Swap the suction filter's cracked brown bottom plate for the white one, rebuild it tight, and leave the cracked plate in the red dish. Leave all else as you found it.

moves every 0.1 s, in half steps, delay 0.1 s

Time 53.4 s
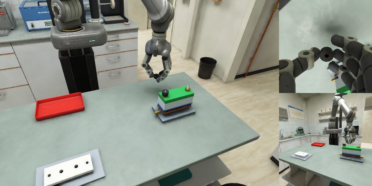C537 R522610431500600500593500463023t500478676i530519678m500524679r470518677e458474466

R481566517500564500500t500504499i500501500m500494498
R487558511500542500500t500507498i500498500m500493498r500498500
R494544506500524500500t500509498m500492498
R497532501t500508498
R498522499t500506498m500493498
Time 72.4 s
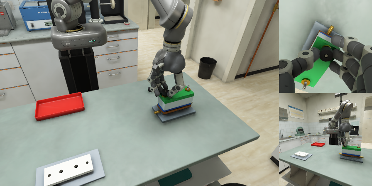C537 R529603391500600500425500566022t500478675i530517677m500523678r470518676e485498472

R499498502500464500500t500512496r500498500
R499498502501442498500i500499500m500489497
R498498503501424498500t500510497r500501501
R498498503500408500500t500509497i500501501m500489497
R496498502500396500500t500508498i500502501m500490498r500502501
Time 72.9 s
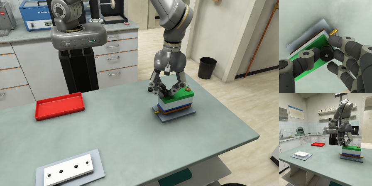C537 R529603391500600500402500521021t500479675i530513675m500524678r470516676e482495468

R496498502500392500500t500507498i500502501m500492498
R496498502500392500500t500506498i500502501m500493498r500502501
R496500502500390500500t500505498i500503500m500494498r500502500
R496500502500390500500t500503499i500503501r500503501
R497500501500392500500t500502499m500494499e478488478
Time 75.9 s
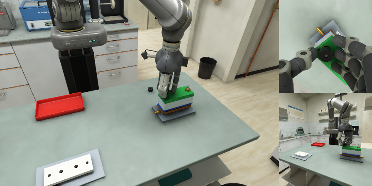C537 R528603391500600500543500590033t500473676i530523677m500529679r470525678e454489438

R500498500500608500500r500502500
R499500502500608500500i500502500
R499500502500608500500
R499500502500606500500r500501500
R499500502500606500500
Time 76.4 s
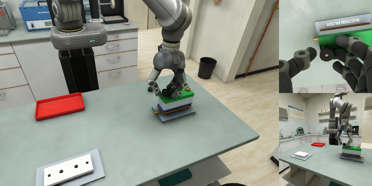C537 R528603391500600500600500509034t500470676i530528678m500528678r470527678e459488444

R499500502500606500500
R501498503500606500500
R502498501500608500500
R502500501500608500500
R500500500500608500500e528502532
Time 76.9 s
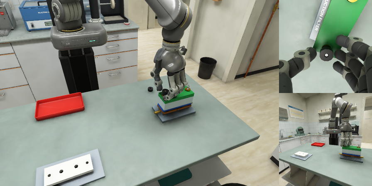C537 R528603391500600500559500419034t500470676i530528678m500528678r470528678e464487450

R500500500500606500500
R502500501500606500500
R500500500500606500500
R500500500499606502500
R502500501499606502500
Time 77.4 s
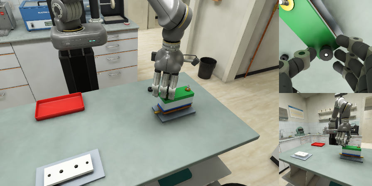C537 R528603391500600500460500408034t500470676i530528678m500528678r470528678e471488458

R503500499500606500500
R501500498500608500500
R499500497500608500500
R500500500500606500500
R498502499499604502500
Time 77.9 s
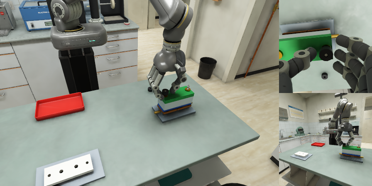C537 R529603391500600501401500487034t500470676i530528678m500528678r470528678e478492465

R498500499499596502500
R501500498500582500500t500504500i500496500m500496500r500496500
R498500499500564500500t500505500i500495500m500495500r500495500
R498500499500546500500
R498500499500524500500t500505500i500495500m500495500r500495500
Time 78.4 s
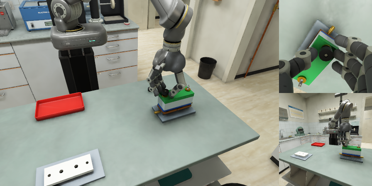C537 R529603391500600500421500561028t500473676i530524678m500525678r470525678e484497471

R500500500t500502500i500499500m500499500r500499500
Rt500510496i500496498m500494498r500495498
Rt500518492i500492497m500490496r500492497
R500500500500496500500t500519492i500492497m500489496r500492497
R499498502500482500500i500493498m500488496r500493498
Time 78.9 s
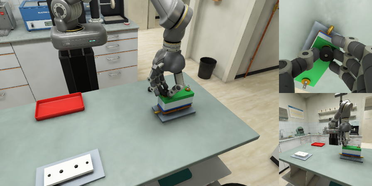C537 R529603391500600500425500566022t500478674i530518676m500524678r470517676e485498471

R498498503500464500500t500516494m500486496
R498498503500442500500t500514495
R498498503500424500500t500513495i500499500m500487496
R496498502500408500500t500512496i500500501m500487497r500501501
R496498502500396500500t500510497i500501501m500488497
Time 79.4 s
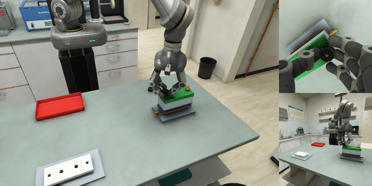C537 R529603391500600500402500521021t500479674i530513675m500524678r470512675e482495468

R496498502501392498500t500509497i500502501m500489497r500502501
R496498502501390498500t500508498i500502501m500491498r500502501
R496500502500390500500t500506498i500503501m500492498r500503501
R495498501500390500500t500505498i500503501r500503501
R496500500500392500500t500504499i500503501m500493498r500503501
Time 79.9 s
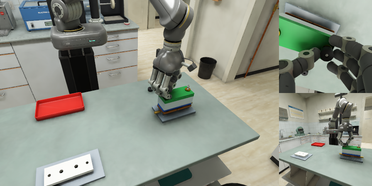C537 R529603391500600500432500427022t500479675i530515676m500524678r470515676e475490462

R496500500500392500500t500503499i500503501m500492498
R496498500501392498500
R496500500501392498500t500505499i500500501m500491498
R496500500500392500500i500499500
R497500498500392500500
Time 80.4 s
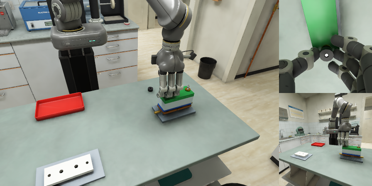C537 R528603392501600500528500404023t500478675i530518678m500524679r470517677e467487454

R498500499500392500500m500492498
R498500499500392500500t500503499i500501500m500493498
R498500499500394500500
R499500497500394500500t500502499m500494498r500501500e486504480
R499500497499392502500i500501500
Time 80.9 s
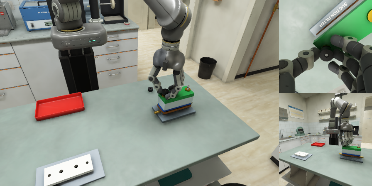C537 R528602391501600500597499475023t500478676i530518677m500524679r470517677e461487447

R499500497499392502500
R499500497502394501500t500503499m500493498
R499500497502394501500t500505499i500499500m500492498r500499500
R501500498500392500500t500506498
R500500500500394500500i500498500m500491498
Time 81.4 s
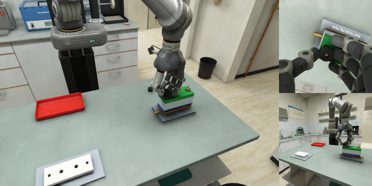C537 R528602391500600500571500571023t500478676i530518677m500524678r470518677e456488441

R500500500500404500500
R502500501500416500500t500504499i500499500m500494499
R500500500500436500500t500501500i500501500m500498500
R500500500500458500500t500499500i500502500m500501500r500501500
R500500500500494500500t500498500i500503500m500502500r500503500
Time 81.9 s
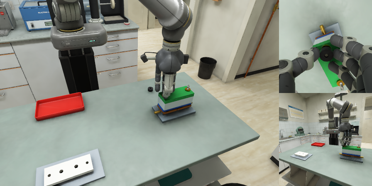C537 R528602390500600500500500600024t500477676i530517677m500524679r470517677e452490436

R499502502500528500500t500496500i500504500m500503499r500504500
R499500502500556500500t500495500i500505500m500504499r500505500
R500500500500576500500t500494500i500508501m500504500r500507501
R498498499500590500500m500501500r500507501
R499498502500598500500
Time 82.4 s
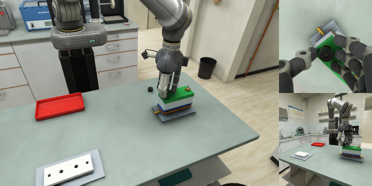C537 R528603391500600500543500590034t500472676i530524678m500529678r470524677e454489438

R499498502500604500500
R499500502500606500500
R499500502500608500500i500501500
R499500502500608500500
R499500502500606500500
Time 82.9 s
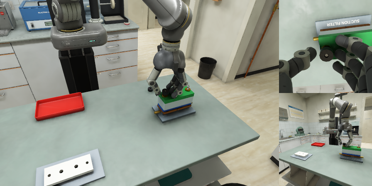C537 R528602391500600500599500511035t500470676i530527678m500528678r470527678e458487444

R499500502500606500500
R500500500500606500500
R502498501500606500500
R502500501500608500500
R502500501500608500500
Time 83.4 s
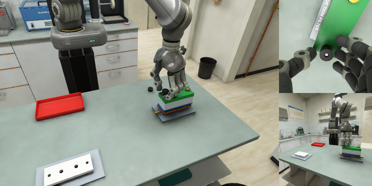C537 R528602391500600500561500420035t500470676i530528678m500528678r470527678e464487450

R502500501500606500500e528504532
R500500500499606502500
R502500501499606502500
R500500500500606500500
R500500500498608499500
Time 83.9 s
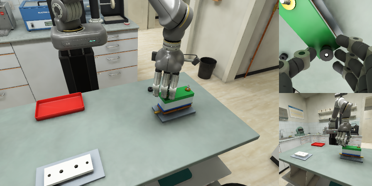C537 R529602391500600500463500407035t500470676i530528678m500528678r470527678e471489458

R501500498498608499500
R501500498500606500500
R499500497500606500500
R501500498500608500500
R500500500500606500500
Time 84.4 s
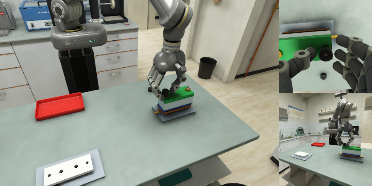C537 R529602391500600500401500485035t500470676i530528678m500528678r470527678e478492465

R498500499500596500500
R498500499500584500500t500504500i500496500m500496500r500497500
R498500499500566500500t500505500i500495500m500494500r500496500
R500500500500546500500t500505500i500495500r500495500
R498500499499526502500t500505500i500495500m500494500r500496500
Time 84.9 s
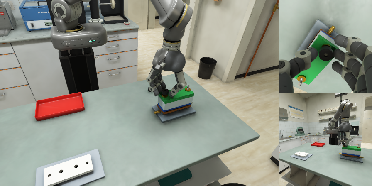C537 R529602391501600500420500560028t500473676i530524678m500525679r470525678e483496471

Rt500501500i500499500m500498499r500501500
Rt500508497i500496498m500495498r500497499
Rt500515494i500493497m500491496r500494498
R500500500501498498500t500518492i500491497m500489496r500491497
R500500500501484498500t500516493i500494498
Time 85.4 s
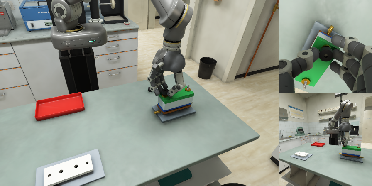C537 R529603391500600500425500566022t500478675i530518676m500523678r470520677e484497472

R499498502500466500500t500515494i500496499m500487496r500495499
R498498503500444500500t500514495r500498500
R498498503500424500500t500513495i500499500
R498498503500408500500t500512496
R496498502500398500500t500511497i500501501m500487497r500501501
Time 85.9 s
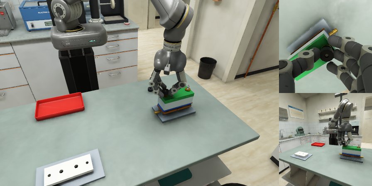C537 R529603391500600500403500522022t500479674i530513675m500524678r470514675e482495469

R496498502500392500500t500510497m500488497
R496498502500390500500i500502501r500502501
R496500502500392500500t500508497m500491497r500502500
R496500502500392500500t500506498i500503501m500492498r500503501
R496500500500390500500t500504499i500503501
